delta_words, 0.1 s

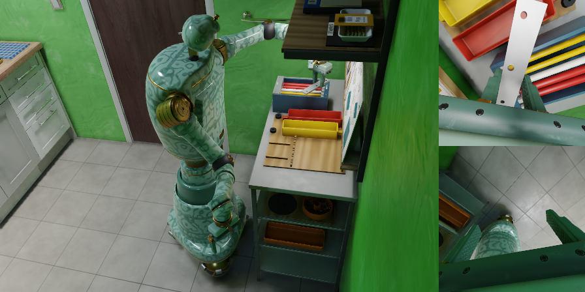R -97 1259 899, 0 100 0, -76 0 -65, 110. L 384 1064 1648, 0 100 -1, -61 1 79, 33. Base. Camera 1255, -6 65 76, 100 10 0

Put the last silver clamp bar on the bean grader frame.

R right 0 L right 34 down 13 away 35 ccw 18 close 8 B500500500
